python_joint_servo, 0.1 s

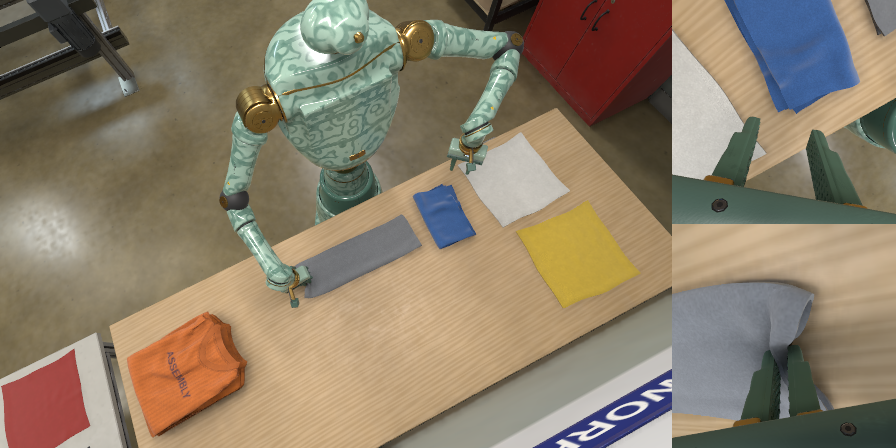R joints 16 39 -23 76 86 -90 31, 394 -347 818, 0 29 -96, 0 -96 -29, 9. L joints 42 70 -58 129 96 -98 40, 329 295 1012, 6 -6 -100, -70 -71 0, 42. Torso joints 458. Base. Camera 769 -265 2189, -36 8 -93, 43 90 -9
right.servo_j([0.271, 0.681, -0.407, 1.327, 1.496, -1.569, 0.540])
right.gripper.move(0.009)
left.servo_j([0.730, 1.226, -1.020, 2.254, 1.679, -1.712, 0.704])
left.gripper.move(0.042)
torso.move(0.458)
base.move(0.000, 0.000, 0.000)

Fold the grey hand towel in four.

right.servo_j([0.269, 0.688, -0.408, 1.345, 1.499, -1.577, 0.556])
right.gripper.move(0.005)
